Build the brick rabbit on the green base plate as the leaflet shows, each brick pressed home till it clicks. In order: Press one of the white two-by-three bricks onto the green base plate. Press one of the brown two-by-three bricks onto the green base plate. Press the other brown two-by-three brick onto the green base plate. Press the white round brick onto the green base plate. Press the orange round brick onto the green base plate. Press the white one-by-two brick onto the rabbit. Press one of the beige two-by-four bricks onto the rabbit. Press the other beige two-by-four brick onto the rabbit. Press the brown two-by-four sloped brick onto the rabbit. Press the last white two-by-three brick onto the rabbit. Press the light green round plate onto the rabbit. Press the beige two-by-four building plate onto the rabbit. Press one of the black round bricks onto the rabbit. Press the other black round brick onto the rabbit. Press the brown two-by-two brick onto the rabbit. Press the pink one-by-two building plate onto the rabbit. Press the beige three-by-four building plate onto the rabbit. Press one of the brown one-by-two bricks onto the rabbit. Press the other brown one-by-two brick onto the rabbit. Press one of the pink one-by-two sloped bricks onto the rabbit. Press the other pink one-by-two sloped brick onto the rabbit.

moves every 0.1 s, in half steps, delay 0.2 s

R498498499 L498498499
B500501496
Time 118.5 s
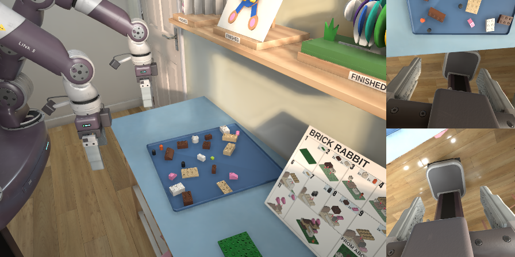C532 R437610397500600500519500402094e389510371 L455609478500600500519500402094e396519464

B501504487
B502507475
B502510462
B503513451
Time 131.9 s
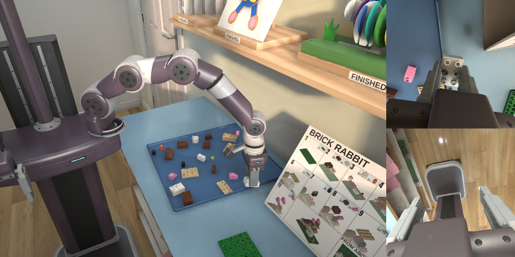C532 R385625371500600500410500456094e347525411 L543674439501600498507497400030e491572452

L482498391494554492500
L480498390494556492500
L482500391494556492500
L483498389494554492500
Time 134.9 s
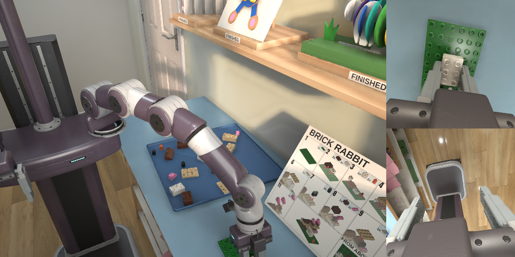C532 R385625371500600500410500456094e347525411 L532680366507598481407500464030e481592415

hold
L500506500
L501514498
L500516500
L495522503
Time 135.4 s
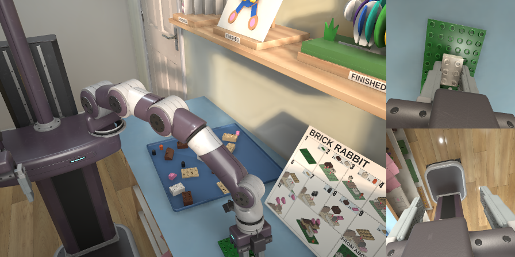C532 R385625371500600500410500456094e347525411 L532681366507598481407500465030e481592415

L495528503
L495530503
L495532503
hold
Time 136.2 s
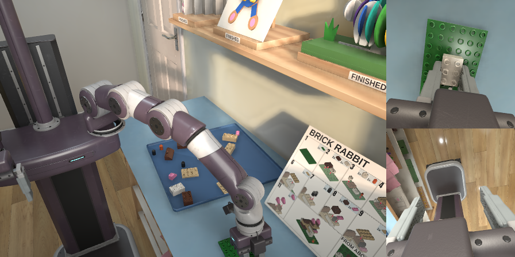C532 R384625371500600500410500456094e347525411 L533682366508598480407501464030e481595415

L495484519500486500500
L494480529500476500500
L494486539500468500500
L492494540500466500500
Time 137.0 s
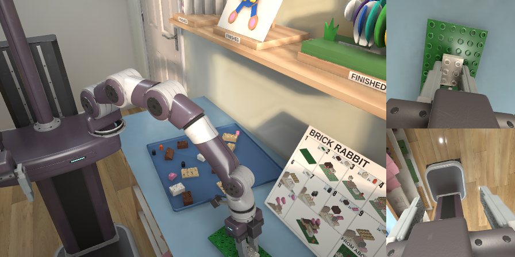C532 R385625371500600500410500456094e347525411 L531680377514598483424500435030e479582419

L492496540501464498500
L492496540501466498500
L492496540500466500500
L492498540500466500500
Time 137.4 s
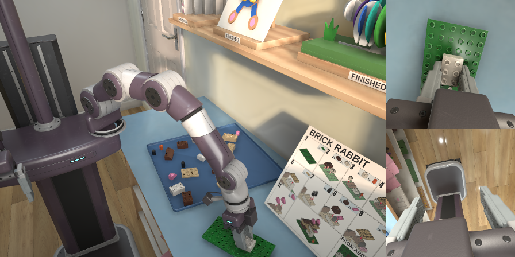C532 R385625371500600500410500456094e347525411 L530680386518598488444501417030e479577422

L494496542500466500500
Re501502498 L494496542502466501500e504482508
L492496540502464501500
L492498540500464500500
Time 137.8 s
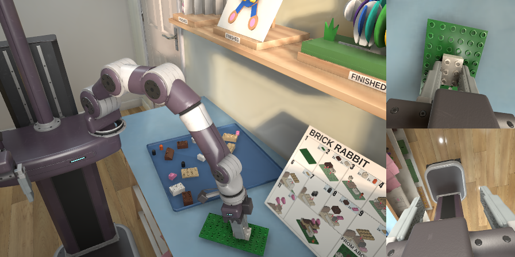C532 R385625371500600500410500456094e347525411 L529679395521598493467500406030e478573424

L492498540500466500500
L491496542500466500500
L491496542500466500500
L491496542500466500500
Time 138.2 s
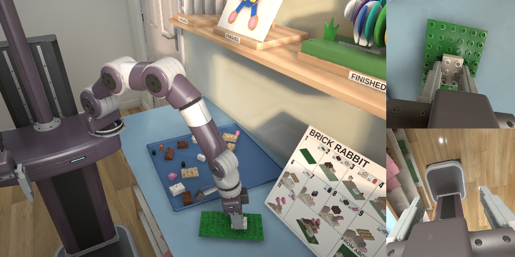C532 R385625371500600500410500456094e347525411 L528679403521598499493500400030e478570427

L492498540502464501500
L492498540503464500500
L492498538501468498500
L492504525500480500500
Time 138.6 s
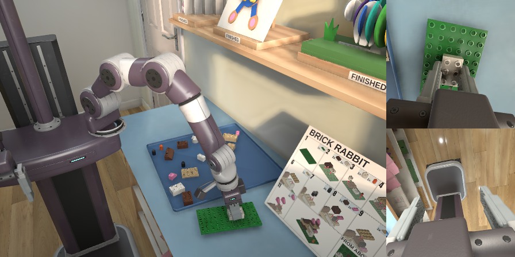C532 R385625371500600500410500456094e347525411 L526679412520598505520500402030e478568430

L494512513500490500500
L497514503
L497510500
L497504500
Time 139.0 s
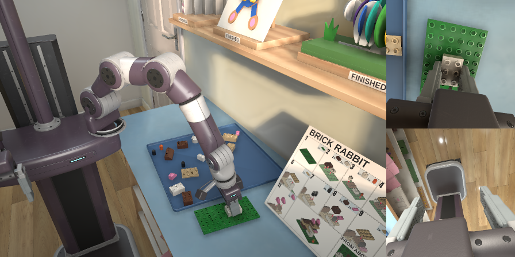C532 R385625371500600500410500456094e347525411 L525681417520598508533501406030e479568432

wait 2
L499500502
L497498503
L497496503
L499496502500500500512
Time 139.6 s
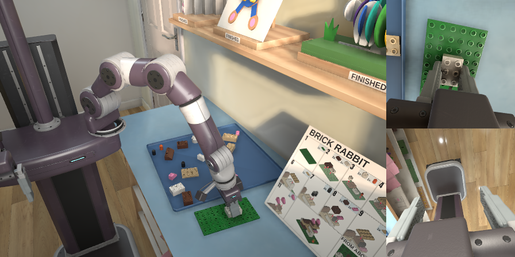C532 R385625371500600500410500456094e347525411 L525682417520598508533501406030e479569431

hold
L497500500
hold
hold
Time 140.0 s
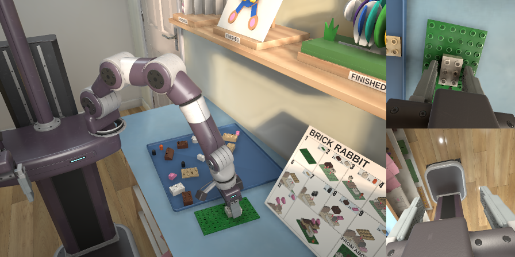C532 R385625371500600500410500456094e347525411 L525682417520598508533501406042e479569432

hold
L497482500
L496466502499496502500
L481458507496482502500
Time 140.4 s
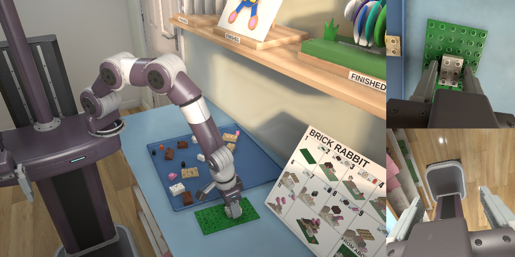C532 R385625371500600500410500456094e347525411 L525682417520598508533501406042e479569431

L464460515490464502500
L451474521489450504500
L444492524488442505500
L443498525488440505500
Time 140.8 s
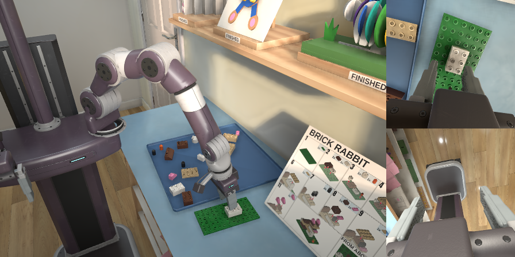C532 R385625371500600500410500456094e347525411 L520674419518598506550497414042e476562434

L441500527489438507500
L440500525489438507500
L440498525491438508503
L440498525492438509500
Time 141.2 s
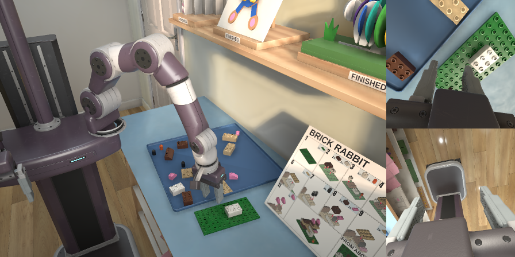C532 R385625371500600500410500456094e347525411 L508674424511599504584493446042e472557437

L441500524494438508500
L443500525494440508500
L444500524494442508500
L459506518498458506500
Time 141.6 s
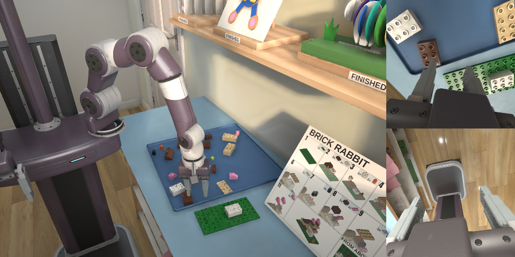C532 R385625371500600500410500456094e347525411 L495674429504600502599496490045e468554440

L475512511499476504500
L489508504500488503500
L496502502
hold
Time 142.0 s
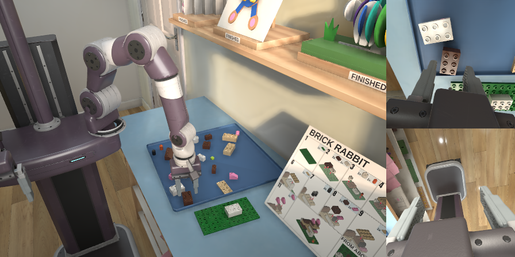C532 R385625371500600500410500456094e347525411 L487676432500600500598500518045e467553442

hold
L497508500
L497518500498502499500
L497528500
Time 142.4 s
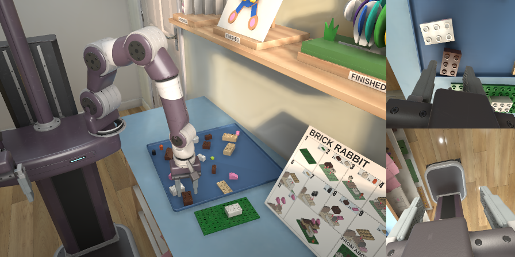C532 R385625371500600500410500456094e347525411 L487676432500600500598500519045e467553442

L499530502
L499522502
L497510500
hold
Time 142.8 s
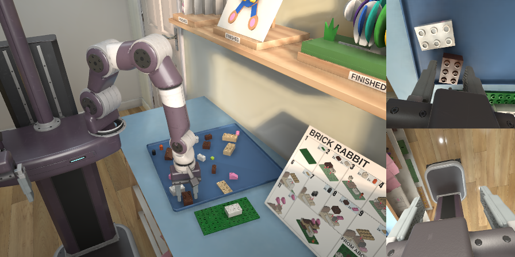C532 R385625371500600500410500456094e347525411 L487683432500600500598500518045e470558440

hold
hold
L499498502500500500460
L499498502500500500460
L499498502500500500460
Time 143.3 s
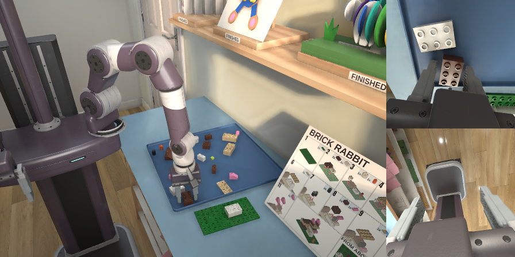C532 R385625371500600500410500456094e347525411 L487683432500600500598500518045e471559440

hold
hold
hold
L498484499
L498468499500502500500
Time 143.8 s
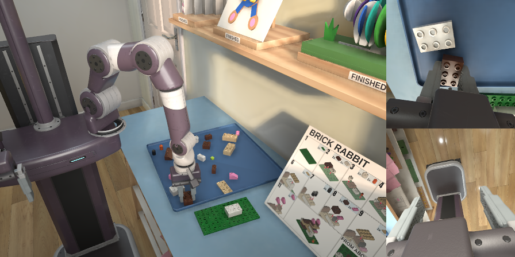C532 R385625371500600500410500456094e347525411 L487683432500600500598500518030e471559440

L507456495500516500500
L516452487500532500500
L524470481500548500500
L528494476500558500500
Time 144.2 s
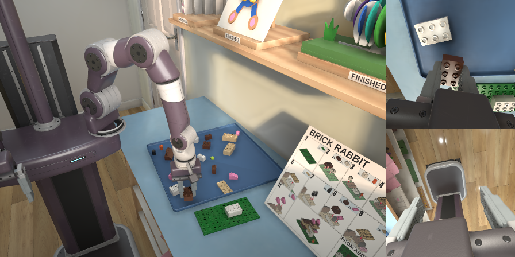C532 R385625371500600500410500456094e347525411 L488676431500600500600500510030e468555441

L532504474500562500500
L533504473500562500500
L530504473500562500500
L529504475498562499500
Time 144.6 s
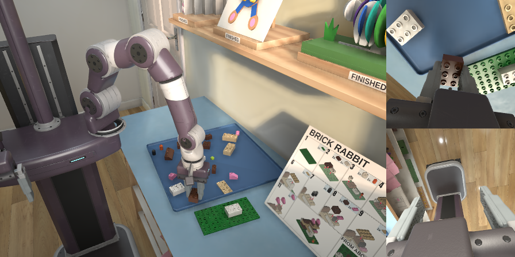C532 R385625371500600500410500456094e347525411 L495675426500600500594500467030e469554440

L530504476498562499500
L532504474500562500500
L532504474500562500500
L529506477498560499500
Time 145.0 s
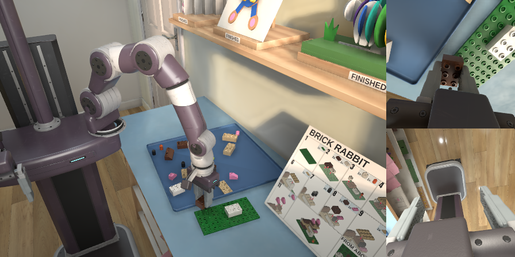C532 R385625371500600500410500456094e347525411 L502676420500600500569500427030e472558437

L521510481498546499500
L512514489498528499500
L504508495500512500500
L500500500500504500500
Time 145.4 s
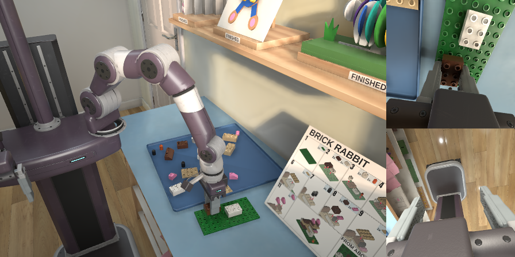C532 R385625371500600500410500456094e347525411 L508679416499600500536500407030e475563434

hold
hold
L496504502
L497510503501498498500
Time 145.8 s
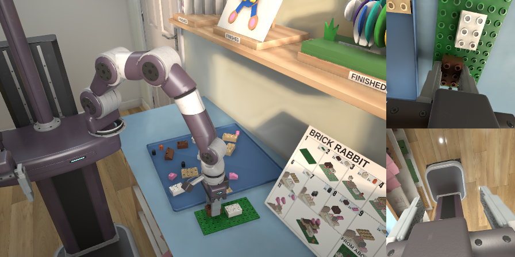C532 R385625371500600500410500456094e347525411 L509679415499600500532500405030e476564434

hold
L497500500
hold
hold
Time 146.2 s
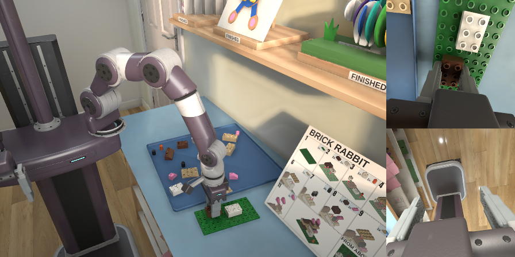C532 R385625371500600500410500456094e347525411 L509681416500600500533500406030e476565433

L499508502
L499520502
L497524500
L496526502
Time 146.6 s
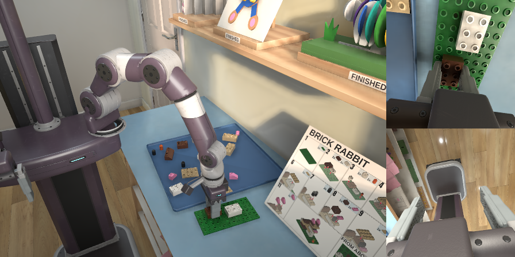C532 R385625371500600500410500456094e347525411 L509682416500600500533500406030e476566433

L496528502
hold
hold
L496514502
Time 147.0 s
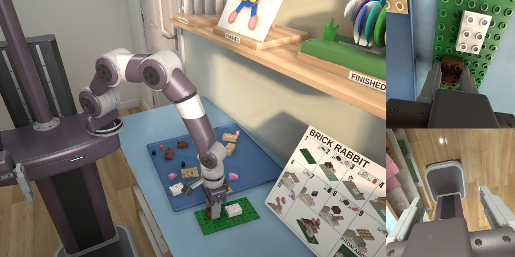C532 R384625371500600500410500456094e347525411 L509683416500600500533500406030e477567433

L499502502
L499498502
L499498502500500500512
L496498502
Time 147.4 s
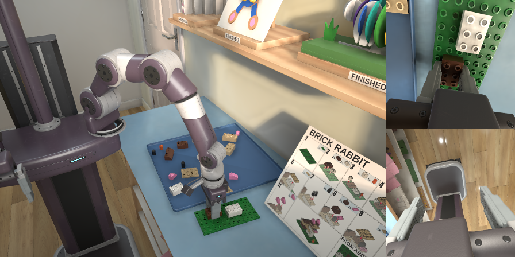C532 R385625371500600500410500456094e347525411 L509683415500600500533500406030e477567433

hold
hold
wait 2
L499482502
L498466506500498500500
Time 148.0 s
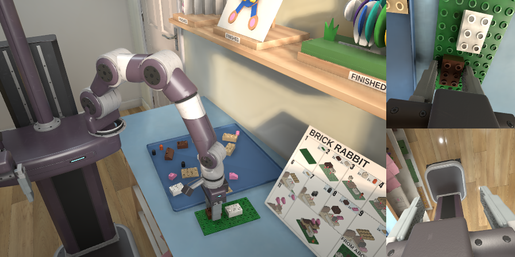C532 R385625371500600500410500456094e347525411 L509683415500600500533500406042e477567433

L491460526500490500500
L483460551500480500500
L477474575500470500500
L474490588500466500500
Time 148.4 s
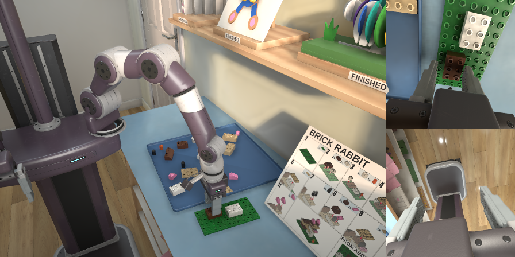C532 R385625371500600500410500456094e347525411 L508677418500600500536500407042e475562435

L474498590500464500500
L473500592500464500520
L470500592502464501500
L472498593502464501500
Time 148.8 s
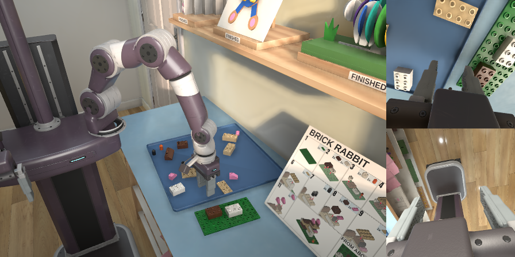C532 R385625371500600500410500456094e347525411 L503674435500600499557499418042e473555446

L473498592503464500500
L473498592503462500500
L472498593500462500500
L473498592500464500500
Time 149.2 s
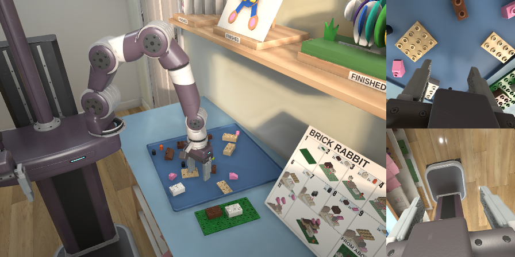C532 R385625371500600500410500456094e347525411 L497674455500600499577499436062e472553458

L472500593503464500500
L472500593503464500500
L473500592502464501500
L473498592502464501500
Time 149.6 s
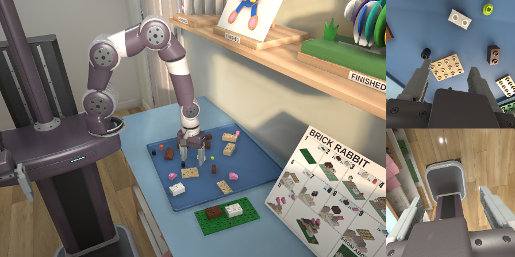C532 R385625371500600500410500456094e347525411 L491674475501600499592499460062e469551472

L472498593503464500500
L472500593503464500500
L473500592502464501500
L475500583502466501500
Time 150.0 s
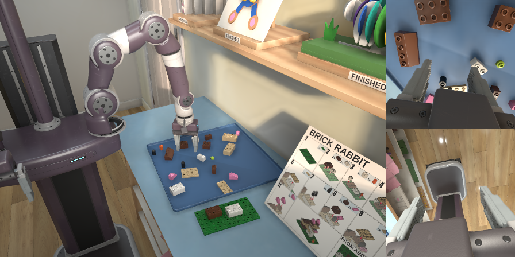C532 R385625371500600500410500456094e347525411 L485674495501600499599499486062e465551486

L481506560503476500500
L489512535503486500500
L494510516
L496502505502498501500
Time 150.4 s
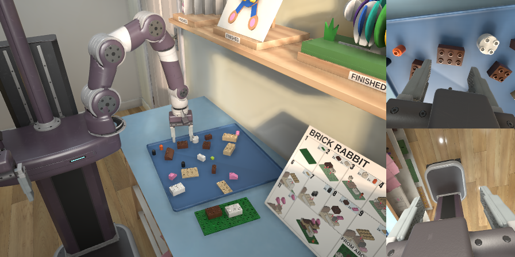C532 R385625371500600500410500456094e347525411 L480675511501600499600500510062e461553497

hold
L498498499
hold
hold
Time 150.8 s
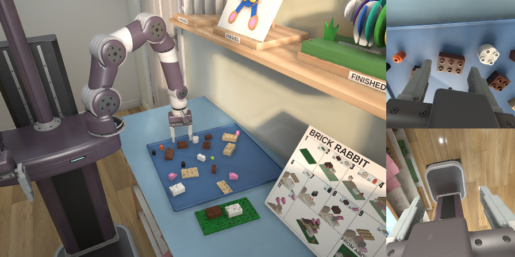C532 R385625371500600500410500456094e347525411 L479676513500600500599500513062e461554499

L501500498
hold
L500500497
hold
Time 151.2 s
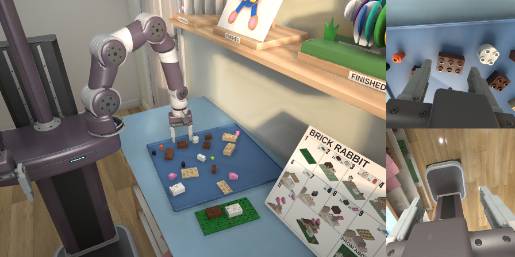C532 R385625371500600500410500456094e347525411 L479677513500600500599500513062e461554499

hold
hold
L497506500
L496516499
L497524497
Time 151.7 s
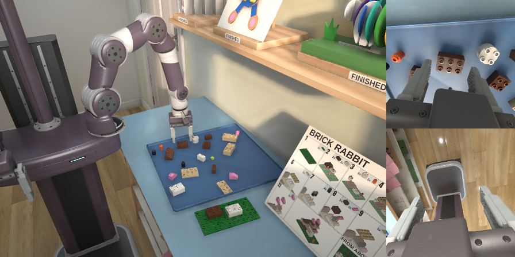C532 R385625371500600500410500456094e347525411 L479677513500600500599500513062e462554499

L498528499
L498520499
L498508499
L498502499
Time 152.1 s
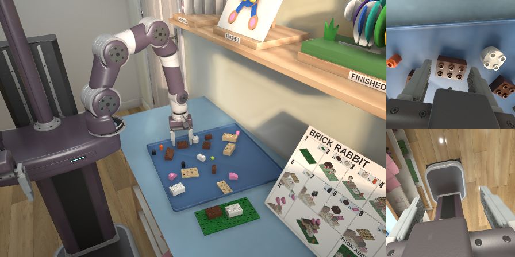C532 R385625371500600500410500456094e347525411 L479682513500600500599500513062e464558500

hold
hold
L500498500500500500460
L498498499500500500460
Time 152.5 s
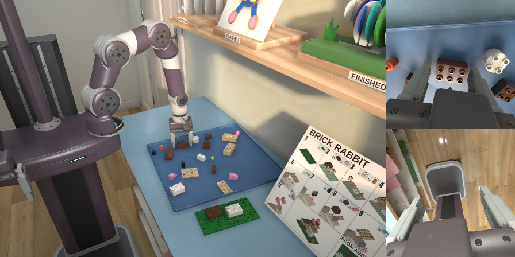C532 R385625371500600500410500456094e347525411 L479684513500600500599500513062e464560501

L498498499500500500460
L498498499500500500490
L498498499500500500490
L498498499500500500490
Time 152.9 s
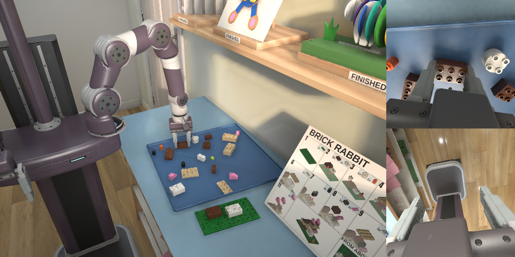C532 R385625371500600500410500456094e347525411 L479684513500600500599500513046e464560501

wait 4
L498482499
L500466497
L505454478
L513450453500498500500
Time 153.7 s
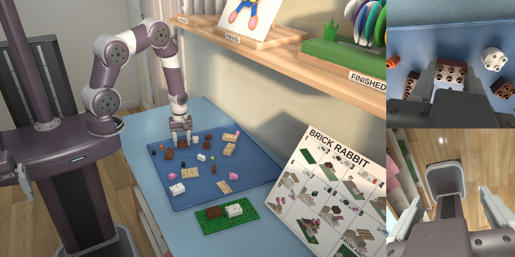C532 R385625371500600500410500456094e347525411 L479681513500600500599500513046e464559500

L519466427500496500500
L526488407498494499500
L528498398498494499500
L529500397498494499500
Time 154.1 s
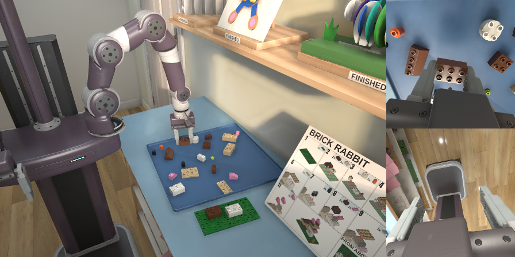C532 R385625371500600500410500456094e347525411 L483673501500600501599500515046e463551491

L526498397497494500500
L526498397497494500500
L526498397498494499500
L526500397498494499500
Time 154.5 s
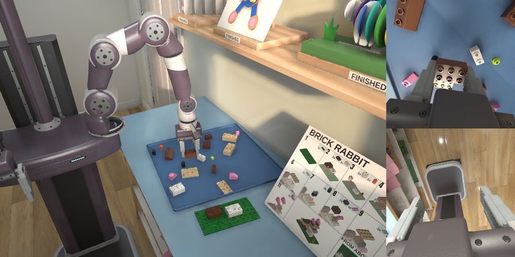C532 R385625371500600500410500456094e347525411 L490673480500600501598500519046e468550476

L529500397497494500500
L529498397497494500500
L528498398
L526500397498496499500
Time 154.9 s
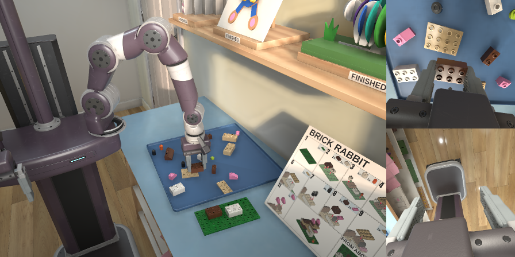C532 R385625371500600500410500456094e347525411 L496673458500600501597500524046e471551461

L526500397498494499500
L528498398497494500500
L528498398497494500500
L526498400498494499500
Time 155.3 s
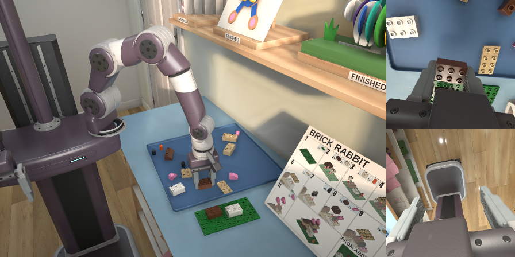C532 R385625371500600500410500456094e347525411 L503673436500600501596500527046e472554447

L525500401498494499500
L523500410497494500500
L517506436
L509512464498498499500
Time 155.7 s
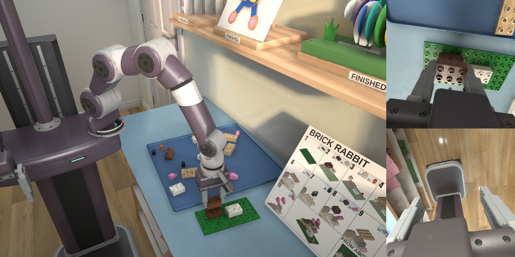C532 R385625371500600500410500456094e347525411 L509673414500600501595500532046e473559435

L502510486
L500502497
L499498502498500499500
hold
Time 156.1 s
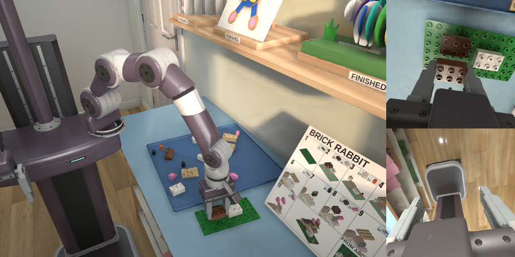C532 R385625371500600500410500456094e347525411 L511675407500600501594500533046e475564430

hold
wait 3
L496496502
hold
hold
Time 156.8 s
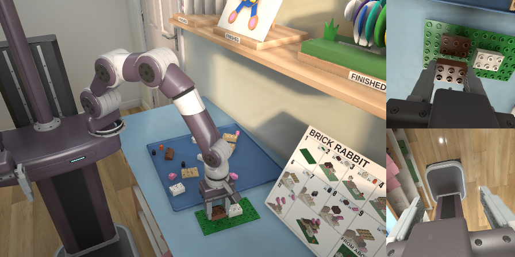C532 R385625371500600500410500456094e347525411 L511675407500600500594500533046e475564430

L499498502
hold
L500504500
L502516501
L502526501
L499528502
